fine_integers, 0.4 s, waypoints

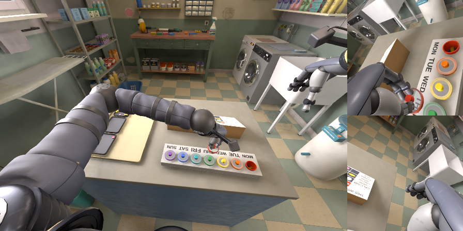R 568 -222 339, 0 0 -100, 100 0 0, 96, tips 15 -12 123, 21 106 124, 4 106 125, -13 107 122, -28 104 102. L 483 -26 104, 0 0 -100, -86 51 0, 7, tips 14 -34 124, 24 -57 126, 6 -55 124, -10 -43 56, -22 -42 51. Base. Head 20 42. Camera 129 28 559, 70 25 -67, 34 -94 0
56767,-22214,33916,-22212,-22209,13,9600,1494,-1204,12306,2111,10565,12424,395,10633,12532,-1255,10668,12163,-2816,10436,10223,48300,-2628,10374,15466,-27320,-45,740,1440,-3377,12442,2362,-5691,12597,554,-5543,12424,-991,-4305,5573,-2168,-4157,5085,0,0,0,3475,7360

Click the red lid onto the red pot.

56758,-22170,33922,-22205,-22214,10,9600,1492,-1200,12307,2113,10562,12425,393,10631,12533,-1256,10666,12164,-2816,10434,10224,48313,-12571,10363,15007,-27594,23,0,1698,-4593,12063,2262,-4913,12362,597,-5223,12318,-1004,-4333,5552,-2113,-4119,5112,14,0,1,3468,7361
